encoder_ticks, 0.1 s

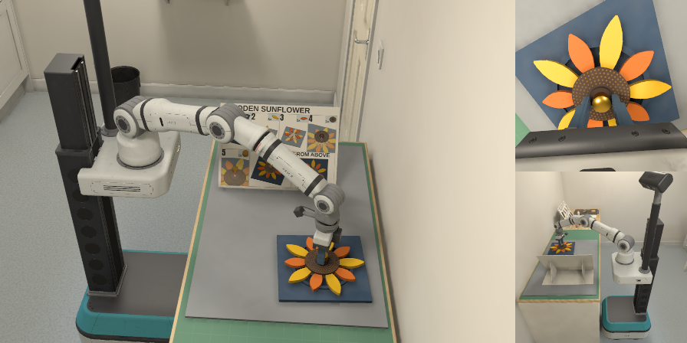R joints 31 68 47 0 66 166, 692 -380 65, 0 0 -100, 29 96 0, 35. Torso joints 518. Base. Camera 550 -1638 1339, -4 79 -61, 100 6 1
2402,2816,2580,2050,2795,3933,35,518,0,0,2048

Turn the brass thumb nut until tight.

2402,2816,2580,2050,2795,3931,44,518,0,0,2048
